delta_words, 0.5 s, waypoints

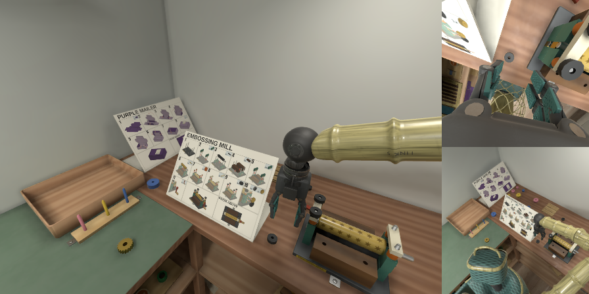R 195 445 412, -1 100 -1, 89 0 -46, 56. Base. Camera 598, 0 47 88, 100 0 0

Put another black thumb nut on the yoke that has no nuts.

R left 10 down 44 away 6 ccw 34 B500500500
